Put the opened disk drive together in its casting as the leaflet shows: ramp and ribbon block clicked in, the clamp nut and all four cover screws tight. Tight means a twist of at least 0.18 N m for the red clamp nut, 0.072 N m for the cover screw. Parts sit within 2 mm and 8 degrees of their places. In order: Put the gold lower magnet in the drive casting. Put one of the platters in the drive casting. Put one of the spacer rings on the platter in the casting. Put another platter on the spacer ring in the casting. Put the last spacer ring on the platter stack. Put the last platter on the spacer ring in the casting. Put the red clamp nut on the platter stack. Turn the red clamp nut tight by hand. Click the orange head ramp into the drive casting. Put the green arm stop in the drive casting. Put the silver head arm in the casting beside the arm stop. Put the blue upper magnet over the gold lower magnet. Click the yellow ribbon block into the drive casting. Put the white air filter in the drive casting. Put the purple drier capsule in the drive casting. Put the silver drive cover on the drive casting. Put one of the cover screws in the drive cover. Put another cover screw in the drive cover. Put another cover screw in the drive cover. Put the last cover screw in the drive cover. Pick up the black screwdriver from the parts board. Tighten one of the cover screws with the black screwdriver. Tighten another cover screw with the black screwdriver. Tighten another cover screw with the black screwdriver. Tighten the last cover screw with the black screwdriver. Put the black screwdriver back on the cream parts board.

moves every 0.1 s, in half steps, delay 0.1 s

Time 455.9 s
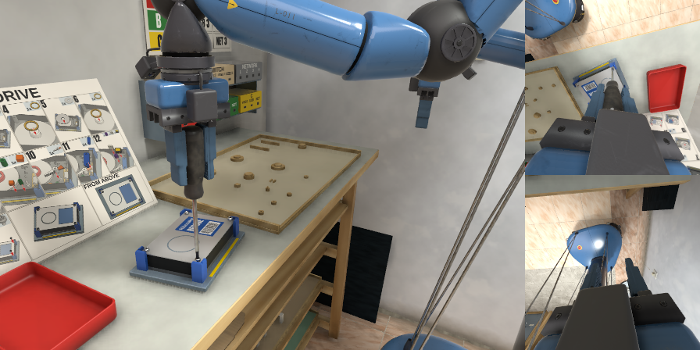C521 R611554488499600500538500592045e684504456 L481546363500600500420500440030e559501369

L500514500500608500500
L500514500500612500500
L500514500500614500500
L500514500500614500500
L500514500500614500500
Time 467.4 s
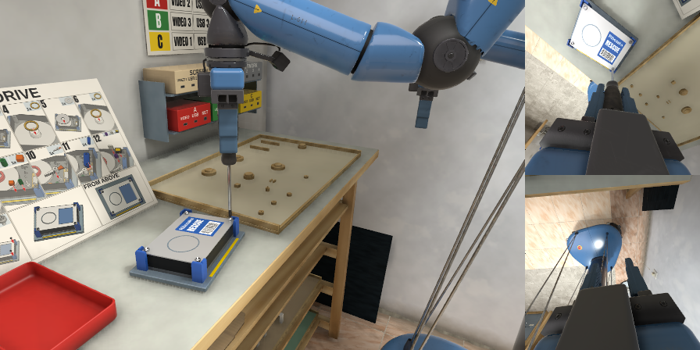C521 R611555488499600500538500592045e684504456 L490545395500600499480501598030e566505380

L500508500501384502500
L500508500500386500500
L499506498500386500500
L500506500500384500500
L502508499500392500500
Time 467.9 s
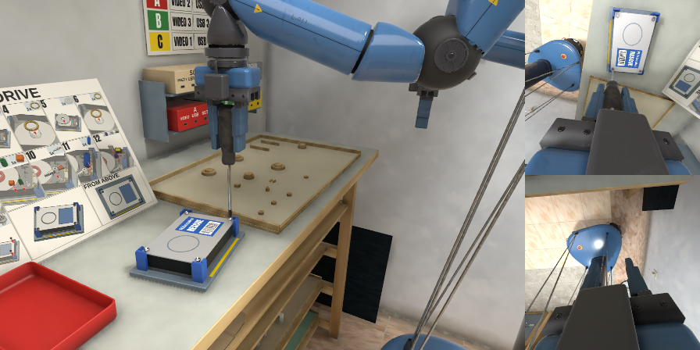C521 R611555488499600500538500592045e684504456 L490545395500600500404500527030e566505380

L502512499500434500500
L502514499
L500516500500496500500
L500516500500508500500
L500514500500550500500
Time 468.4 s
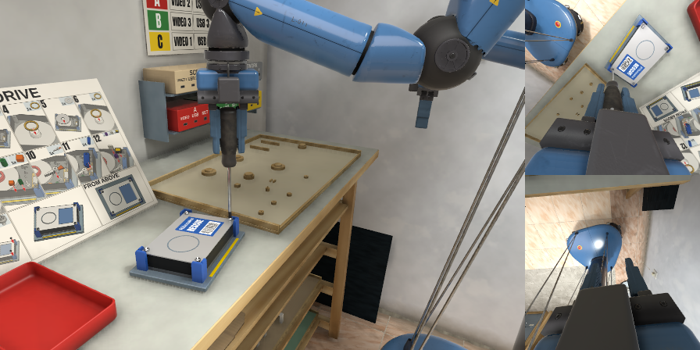C521 R611554488499600500538500592045e684504456 L490546395500600500401500487030e566505380

L500514500500592500500
L500514500500612500500
L500514500500616500500
L500514500500616500500
L500514500500618500500
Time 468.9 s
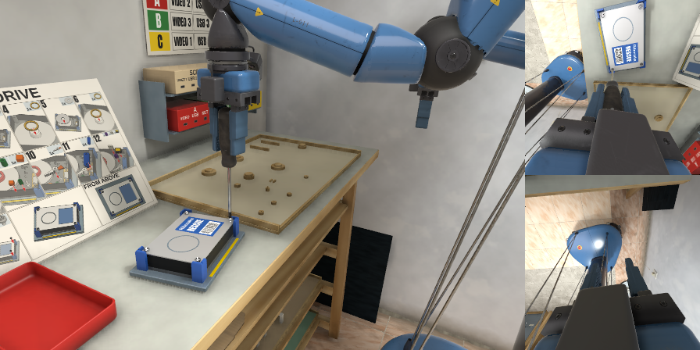C521 R611555488499600500538500592045e684504456 L490546395500600500428500569030e567505380

L500514500500618500500
L500514500500618500500
L500514500499618498500
L500514500499616498500
L500514500500616500500
